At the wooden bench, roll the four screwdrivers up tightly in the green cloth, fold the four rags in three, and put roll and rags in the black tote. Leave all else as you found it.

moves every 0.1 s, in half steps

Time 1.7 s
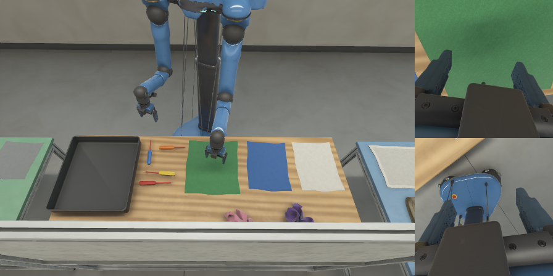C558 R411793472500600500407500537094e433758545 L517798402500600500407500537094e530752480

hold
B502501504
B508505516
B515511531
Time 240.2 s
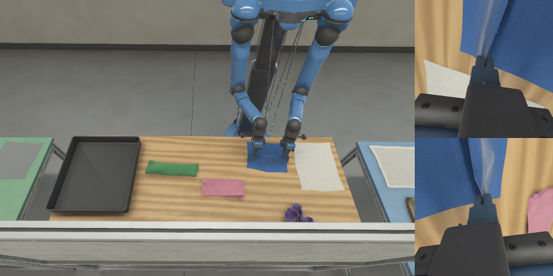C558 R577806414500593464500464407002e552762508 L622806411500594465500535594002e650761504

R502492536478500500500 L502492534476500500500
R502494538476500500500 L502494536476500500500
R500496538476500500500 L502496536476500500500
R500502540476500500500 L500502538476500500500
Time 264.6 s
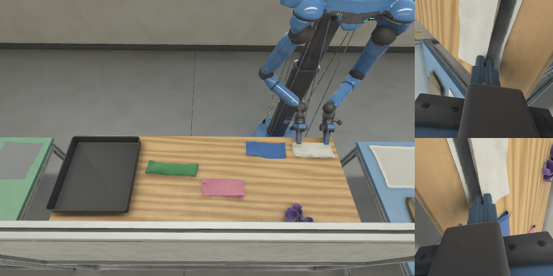C558 R653816441500565424500424435005e600757542 L698816440499565424500576565002e751757542

hold
hold
hold
hold
R500498506 L500498506
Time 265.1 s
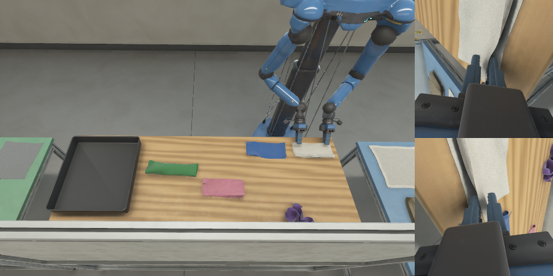C558 R653816441500565424500424435014e600757542 L698816440499564424499576565014e751757541

R500498512 L500498514
R500498524 L500498524
R498498532 L500498532
R498496532 L500498532
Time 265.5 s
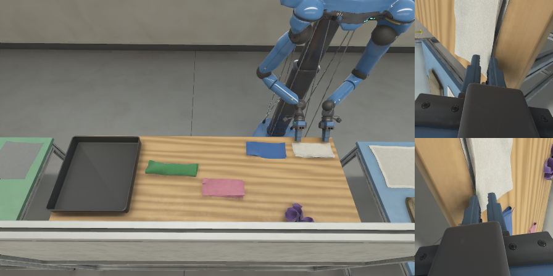C558 R653816446500565424500424435014e596756543 L698816446499565424499576565014e755756542

R500496528502500500503 L500496528500500498503
R500494518504500502500 L500492518504500498500
R502488508508500502508 L498488508508500500508
R500476500512500500500 L500478500512498500500
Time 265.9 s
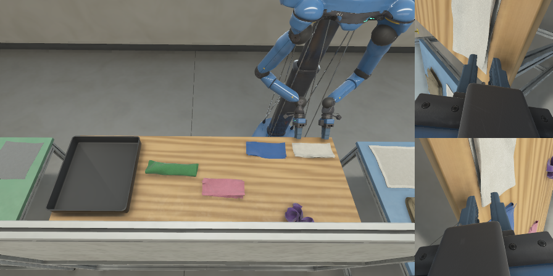C558 R653814450500568427500427432022e593755542 L698814449500568426500574568022e758755542

R500464498516500500506 L502466500516500500506
R500452500518500500500 L500450500518500500500
R502444502518500500500 L500444500518500498500
R500454502514500502500 L498454500514500498500
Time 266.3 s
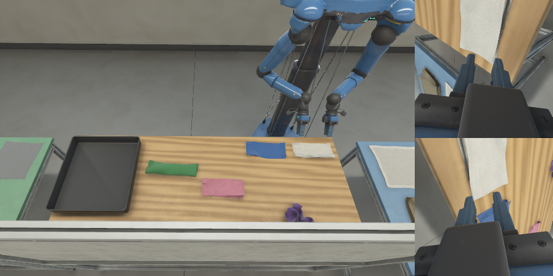C558 R653803450500577436500436423028e596755544 L698803449500576436500564576028e755755543

R500470500508500502500 L500470500510500500500
R500486498504500500500 L500484500
L500494498500500500503
R500498500
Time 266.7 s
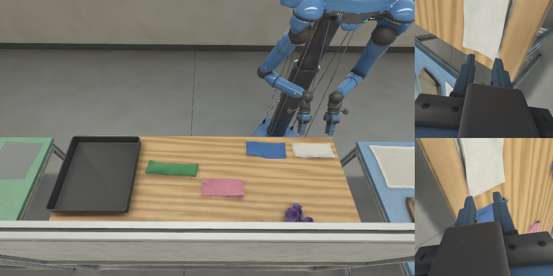C558 R653800450500579438501438421028e598756544 L698800449500578438500562578028e753756543

hold
hold
L500500500500500500503
hold
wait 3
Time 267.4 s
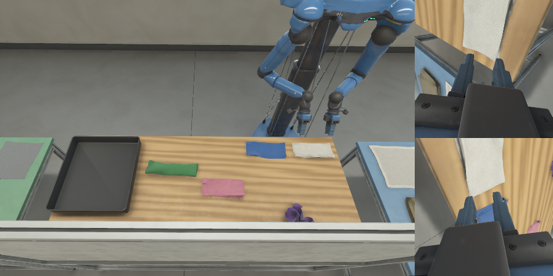C558 R653800450500579438500438421028e598756544 L698800449500578438500562578031e753756543

B503495500
B509485500
B516474501
B523464501
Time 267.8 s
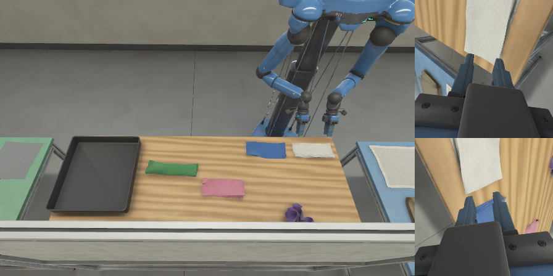C558 R649800447499578438501438422028e592756540 L694800447500578437500563578031e748756540

B528456501
B531450501
B532448501
B532448501
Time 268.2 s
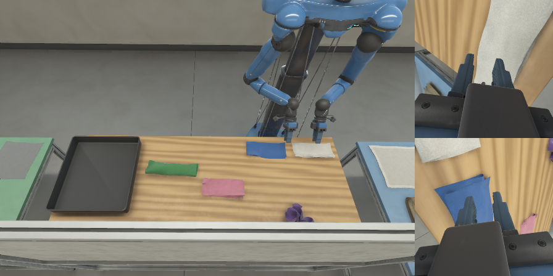C558 R626800433500579438501438421028e571756527 L671800432501578438500562578031e726756527

B531450501
B527455501
L502500502 B523462500
B518471500
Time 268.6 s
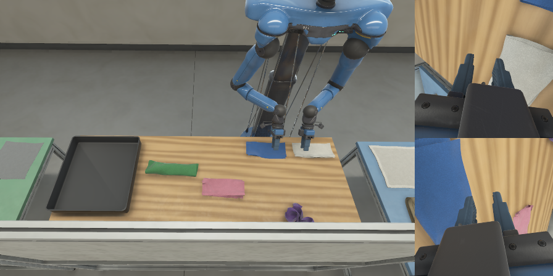C558 R606800420500579438501438421028e551756515 L651800420501578438500562578031e706756515

B512482500
B505492501
hold
hold
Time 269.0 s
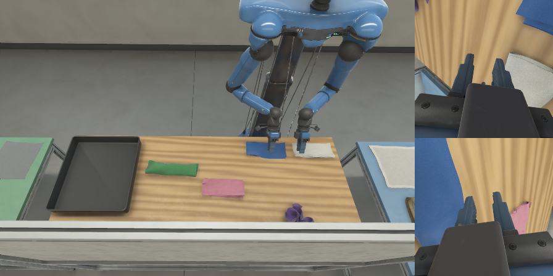C558 R601800417500579438501438421028e546756511 L646800417501578438500562578031e701756511

hold
hold
hold
hold
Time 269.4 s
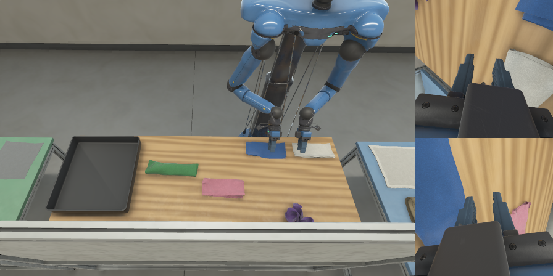C558 R602800418500579438501438421028e546756511 L647800418501578438500562578031e701756512

hold
hold
hold
R502498488500496502500
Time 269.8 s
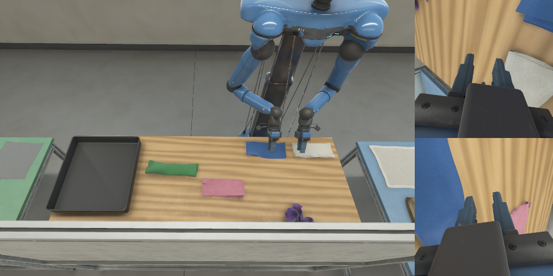C558 R601800418500579438501438421028e546756511 L646800417501578438500562578031e701756512

R500500468500490504500
R502500442500482508500
R504500422498474512500
R506500412498470514500
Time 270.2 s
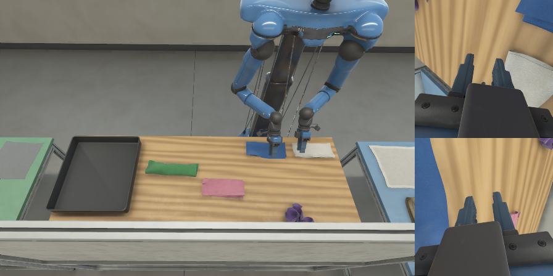C558 R602800406504578438515438423028e555759508 L646800417501578438500562578031e701756512

R506500414498470514500
R506498416498470514500
R504498418498470514500
R506498420498470514500
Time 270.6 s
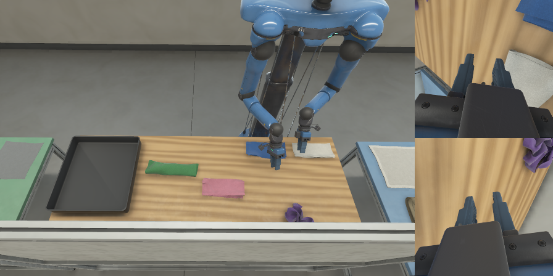C558 R603800387510578439539440430028e566762496 L646800417501578438500562578031e701756512

R506498422498472514500
R506498424498472514500
R508500424498470514500
R508500426498470514500
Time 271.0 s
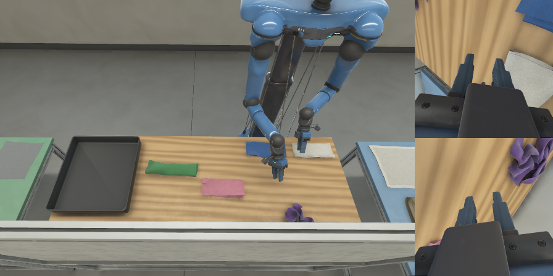C558 R605800370515579441559445441028e572762480 L646800417501578438500562578031e701756512

R508498428498470514500
R506498432498472514500
R508500434498472512500
R508504434498474512500
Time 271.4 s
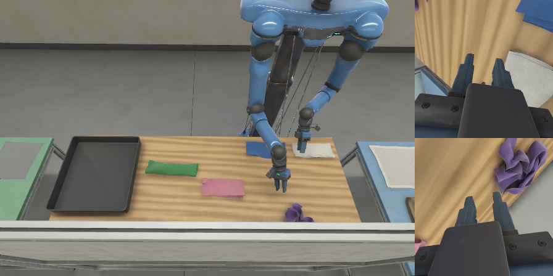C558 R607800354520580444576451457028e575760465 L646800417501578438500562578031e701756512

R508508436500476512500
R510514438500476512500
R510518440498476510500
R510522442498476510500
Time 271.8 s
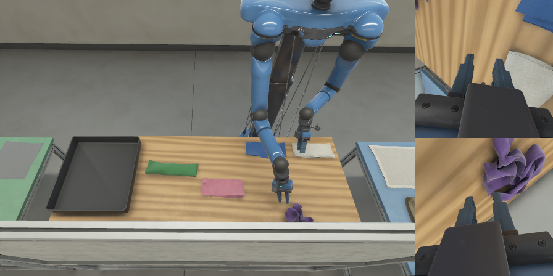C558 R609803340523582447587458473028e578754449 L646800417501578438500562578031e701756512

R510522446498476510500
R508516462498482508500
R504508478500490506500
R500504492
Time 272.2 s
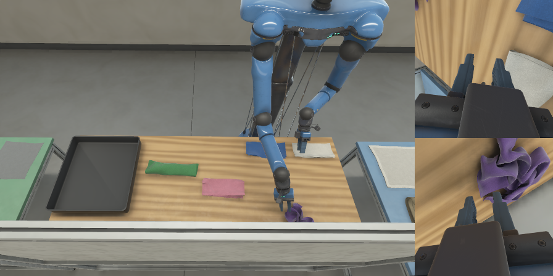C558 R610807331525583450592463485028e580748438 L646800417501578438500562578031e701756512

R500500498
hold
hold
hold
hold
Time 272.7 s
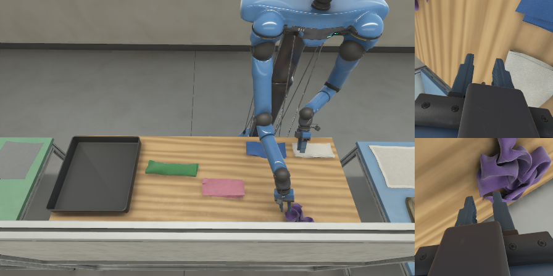C558 R610807331525583450592464485028e580748438 L646800417501578438500562578031e701756512

hold
R498500498
hold
hold
hold
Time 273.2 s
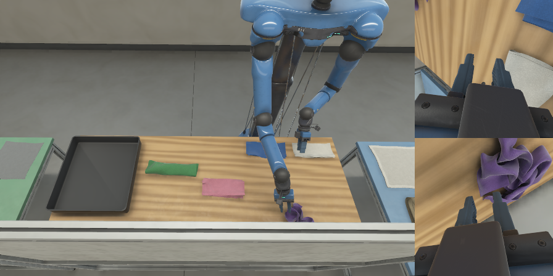C558 R610808330525583450592464485028e580747437 L646800417501578438500562578031e701756512

R502506498
R504514492
R506524486
R508532480
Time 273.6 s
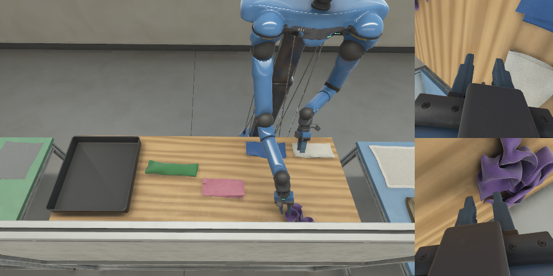C558 R611812328525583450592464485028e580745435 L646800417501578438500562578031e701756512

R508532482
R506524486
R506518490
R506514490
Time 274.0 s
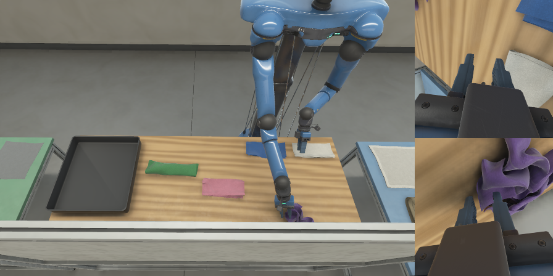C558 R613817325525583450592464485028e582740428 L646800417501578438500562578031e701756512

R502508494
R500504498500498500500
hold
R500500500
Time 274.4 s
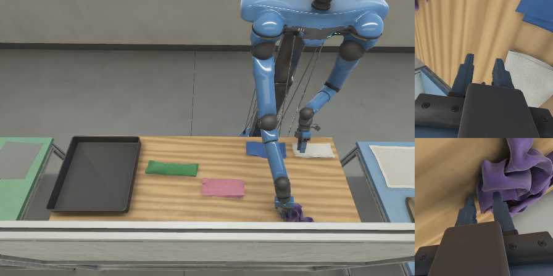C558 R613818324525583450592464486028e583738425 L646800418501578438500562578031e701756512

hold
R500500500500500500490
R500502500
hold
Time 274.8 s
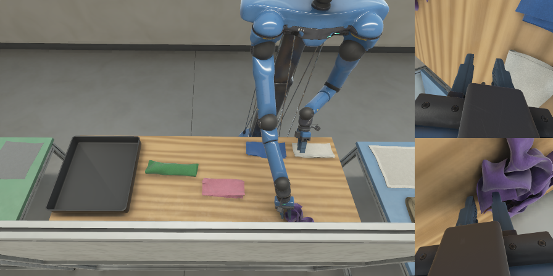C558 R613818324525583450592464486019e583738425 L646800418501578438500562578031e701756512

hold
hold
hold
R502500500500500500491
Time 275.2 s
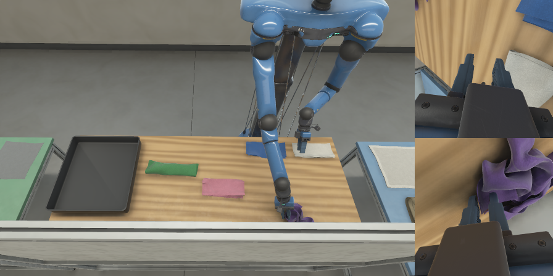C558 R613818324525583450592464486011e583737425 L646800417501578438500562578031e701756512

hold
hold
hold
R500500500500500500495
R500502498
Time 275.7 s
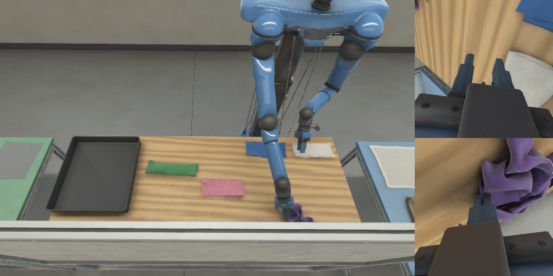C558 R613818324525583450592464486002e583737425 L646800417501578438500562578031e701756512

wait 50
R500500500
hold
hold
R500500500
hold
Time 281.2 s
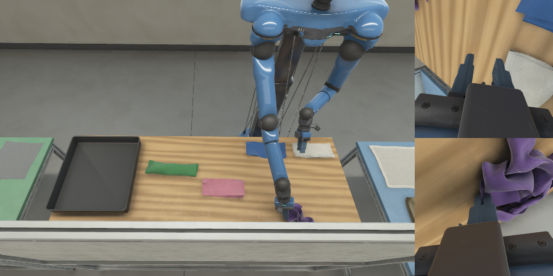C558 R613819324525583450592464486002e583736424 L646800417501578438500562578031e701756512

hold
R500492502498502498500 L500496500500500504500
R500484504498502496500 L500492500500498508500
R500472510500502494500 L500484500500498514500
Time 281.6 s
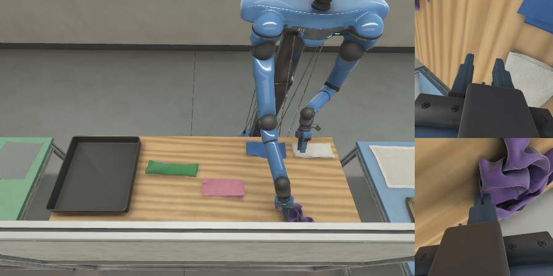C558 R613816324526582449591462485002e582739426 L646799417498578438496562578031e701756513

R498458512500504490500 L500478498500498520500
R498450516498504488500 L502476496500496522500
R498446516498504488500 L502476496500496522500
R496444516498504488500 L500476494502496524500
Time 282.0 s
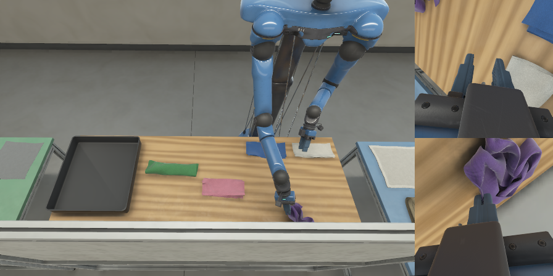C558 R613805328532579448587454483002e580746435 L647794416486577438484560578031e699754518

R496442516498504486500 L500476492500496524500
R496440518498506484500 L500476492500496522500
R496434518498506482500 L500476492500498522500
R496430518498506482500 L500474490500498522500
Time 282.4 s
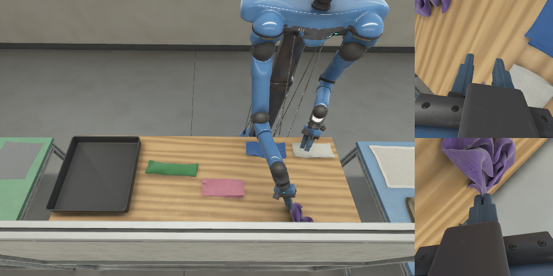C558 R612791332539574445580443480002e577751442 L647788414474574438472556578031e694753523

R494426518498506482500 L500474490500496522500
R494426520498506482500 L500474490502496524500
R492424522498506482500 L500474488502496524500
R492424522498506482500 L500474488500496522500
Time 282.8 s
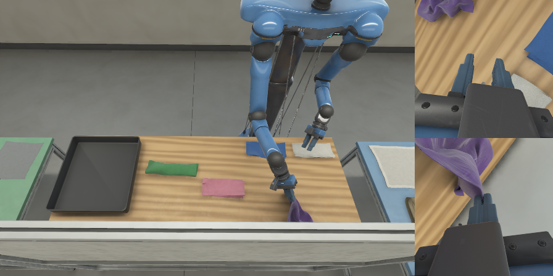C558 R610774336545567441571433477002e574754447 L647783412464569438460549577031e688753525

R494424522498506482500 L500474488500498522500
R492424522498506482500 L500474488500498522500
R492426520498506482500 L500474486500496522500
R494430522498506482500 L498472486500496524500
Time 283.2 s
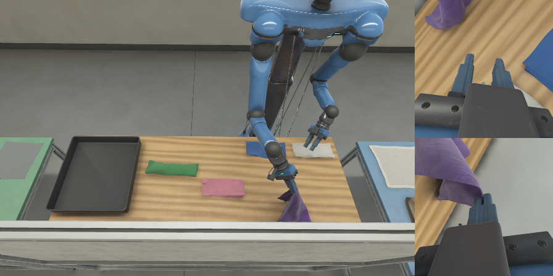C558 R608758341551560438560424475002e573755450 L647777409454562437451541576031e682754525

R494432522498506484500 L498472484502496524500
R492434522498506486500 L496474482502496522500
R494434522498504486500 L496472480500496522500
R494436522498504486500 L494472480500496522500
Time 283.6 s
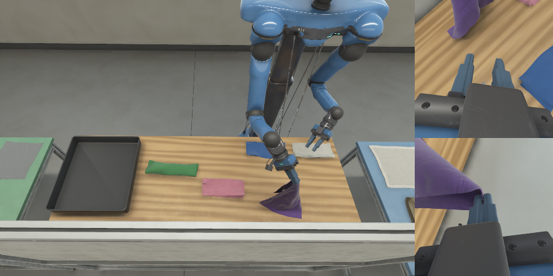C558 R607743346555553435550417474002e571755452 L646771405446554435442531575031e677756522

R494436522498504486500 L492472478500498524500
R494436522498506484500 L492472476500498524500
R494438522498506484500 L492472476502496522500
R494440524498504486500 L490470474502496522500
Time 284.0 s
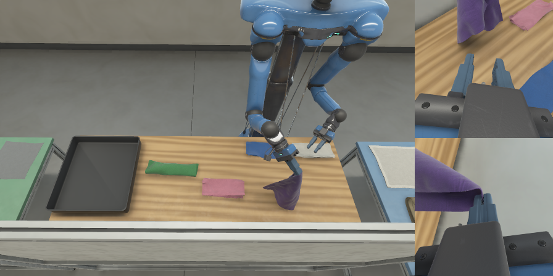C558 R605730351557546432539412474002e570755452 L644765400439544435435520574031e676758516

R494440524498504486500 L490470472500496522500
R494440524498504486500 L490470470500496522500
R494442524498504486500 L490470472500496524500
R494442524498506486500 L490468470500496524500
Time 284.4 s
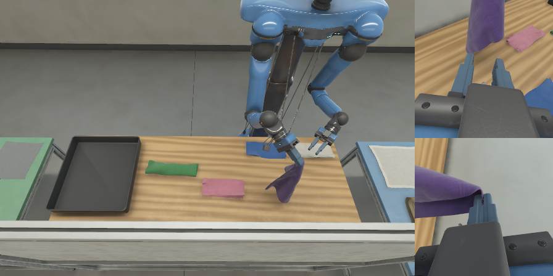C558 R604717357559539429529408474002e569755450 L642758393434533433431508572031e676759510

R494446522500506486500 L490470472500498522500
R496460516500502490500 L492476478500498516500
R496476510498500494500 L494486486500498510500
R498488506
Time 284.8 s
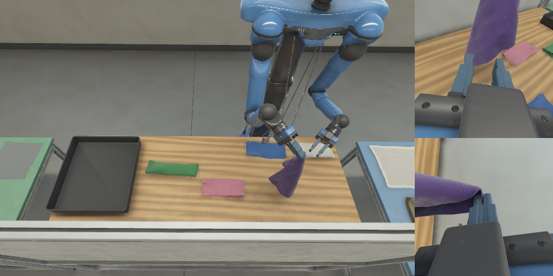C558 R603709360560534428522406474002e569754448 L640754389432526432429500571031e676761506

hold
hold
hold
hold
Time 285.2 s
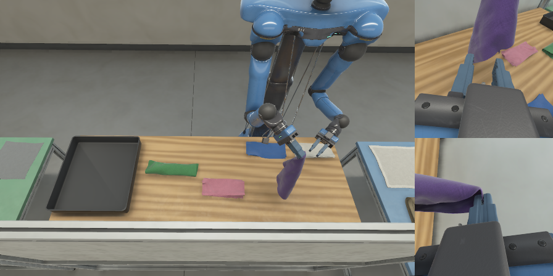C558 R603709360560534428522406474002e569754448 L640754389432526432429500571031e676761506

hold
hold
hold
hold
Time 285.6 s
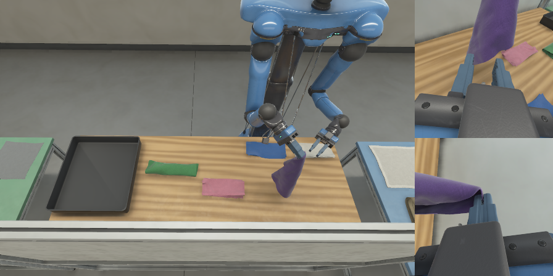C558 R603709360560534428522406474002e569754448 L640754389432526432429500571031e676761506

hold
hold
hold
hold
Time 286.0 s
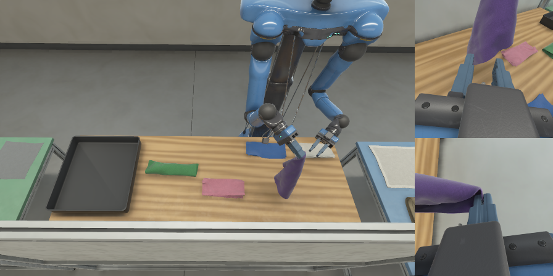C558 R603709360560534428522406474002e569754448 L640754389432526432429500571031e676761506

hold
hold
hold
hold
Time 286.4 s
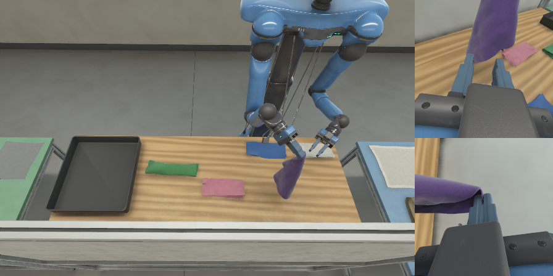C558 R603709360560534428522406474002e569754448 L640754389432526432429500571031e676761506

hold
hold
hold
hold
